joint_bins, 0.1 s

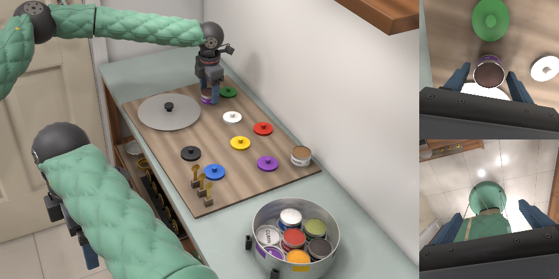R joints 130 45 -87 144 -48 86 -82, 348 -99 261, 0 0 -100, 0 -100 0, 110. L joints 113 50 -123 76 108 -79 21, 907 495 44, 0 0 -100, 0 -100 0, 72. Torso joints 468. Base. Camera 283 -725 975, 35 69 -63, 89 -45 1

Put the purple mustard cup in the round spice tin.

128 128 128 128 128 128 128 255 128 128 128 128 128 128 128 73 128 128 128 128
